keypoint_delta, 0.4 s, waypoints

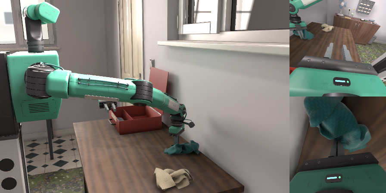R 170 604 1341, 0 100 0, -49 0 -87, 2. L -207 431 1482, 33 21 -92, -94 0 -34, 31. Base. Camera 618, 0 23 97, 100 2 0

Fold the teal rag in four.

R496472499497501496504500502 L500500500500500500500500500 B500500500
